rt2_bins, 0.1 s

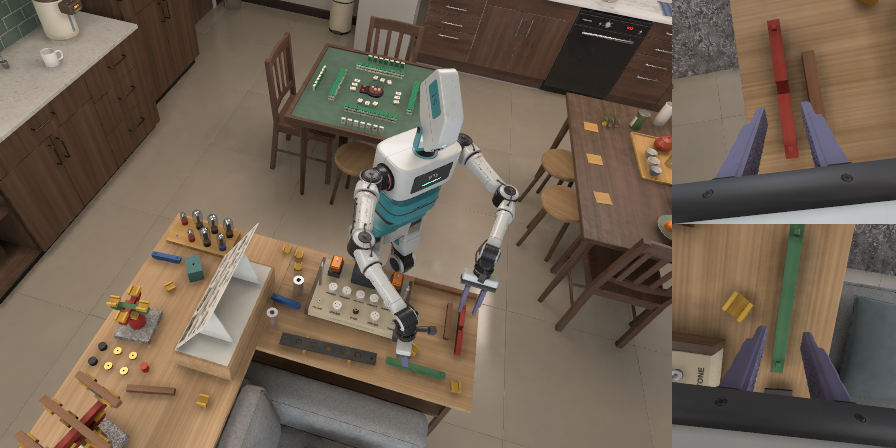R 620 -439 89, 15 14 -98, 68 -74 -1, 43. L 593 -113 91, 27 -31 -91, -76 -65 0, 43. Base. Camera 980 -1124 1605, -50 40 -76, 54 84 9

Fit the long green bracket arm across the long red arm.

0 129 128 123 128 128 128 169 127 128 124 128 128 128 169 128 128 128
